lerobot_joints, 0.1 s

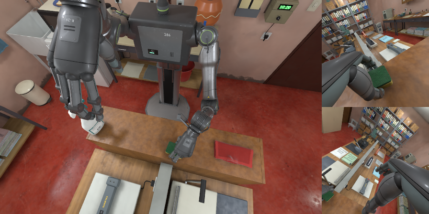R joints 120 7 37 13 -116 27, 710 33 582, 0 0 -100, 100 0 0, 114, tips 18 -13 147, 25 124 148, 5 125 149, -15 125 145, -33 123 122. L joints 34 18 111 31 -97 19, 687 207 24, 4 -27 -96, -98 16 -8, 63, tips 18 -15 148, 28 -95 149, 7 -96 149, -12 -48 78, -25 -46 71. Torso joints 885. Camera 870 215 860, -45 -16 -88, -24 97 -5
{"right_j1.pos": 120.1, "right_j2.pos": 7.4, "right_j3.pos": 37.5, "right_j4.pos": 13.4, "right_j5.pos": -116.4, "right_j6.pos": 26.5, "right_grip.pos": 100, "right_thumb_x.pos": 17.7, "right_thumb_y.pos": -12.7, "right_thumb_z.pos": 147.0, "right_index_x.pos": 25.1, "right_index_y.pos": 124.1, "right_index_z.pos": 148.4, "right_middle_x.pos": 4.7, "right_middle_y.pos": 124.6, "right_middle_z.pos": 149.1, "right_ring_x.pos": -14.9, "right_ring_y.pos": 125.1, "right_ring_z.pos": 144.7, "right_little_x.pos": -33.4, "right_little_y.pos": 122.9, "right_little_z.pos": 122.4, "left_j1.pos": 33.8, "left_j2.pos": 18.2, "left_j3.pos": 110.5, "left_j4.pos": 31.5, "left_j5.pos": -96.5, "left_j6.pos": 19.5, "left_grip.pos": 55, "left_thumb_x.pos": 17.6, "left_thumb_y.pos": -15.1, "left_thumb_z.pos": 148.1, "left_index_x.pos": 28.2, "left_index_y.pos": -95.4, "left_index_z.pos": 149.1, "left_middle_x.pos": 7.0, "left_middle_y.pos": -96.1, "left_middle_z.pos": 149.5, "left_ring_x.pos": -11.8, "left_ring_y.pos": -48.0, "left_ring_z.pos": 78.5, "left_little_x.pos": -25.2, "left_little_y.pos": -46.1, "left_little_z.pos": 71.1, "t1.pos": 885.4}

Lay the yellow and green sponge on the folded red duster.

{"right_j1.pos": 120.2, "right_j2.pos": 7.4, "right_j3.pos": 37.3, "right_j4.pos": 13.4, "right_j5.pos": -116.3, "right_j6.pos": 26.5, "right_grip.pos": 100, "right_thumb_x.pos": 17.7, "right_thumb_y.pos": -12.6, "right_thumb_z.pos": 147.0, "right_index_x.pos": 25.1, "right_index_y.pos": 124.1, "right_index_z.pos": 148.4, "right_middle_x.pos": 4.7, "right_middle_y.pos": 124.6, "right_middle_z.pos": 149.1, "right_ring_x.pos": -14.9, "right_ring_y.pos": 125.1, "right_ring_z.pos": 144.7, "right_little_x.pos": -33.4, "right_little_y.pos": 122.9, "right_little_z.pos": 122.4, "left_j1.pos": 33.6, "left_j2.pos": 18.1, "left_j3.pos": 110.5, "left_j4.pos": 31.3, "left_j5.pos": -96.2, "left_j6.pos": 19.3, "left_grip.pos": 42, "left_thumb_x.pos": 17.6, "left_thumb_y.pos": -25.1, "left_thumb_z.pos": 148.1, "left_index_x.pos": 28.2, "left_index_y.pos": -90.4, "left_index_z.pos": 149.0, "left_middle_x.pos": 7.0, "left_middle_y.pos": -91.1, "left_middle_z.pos": 149.5, "left_ring_x.pos": -11.9, "left_ring_y.pos": -48.1, "left_ring_z.pos": 78.5, "left_little_x.pos": -24.8, "left_little_y.pos": -46.1, "left_little_z.pos": 71.1, "t1.pos": 885.4}
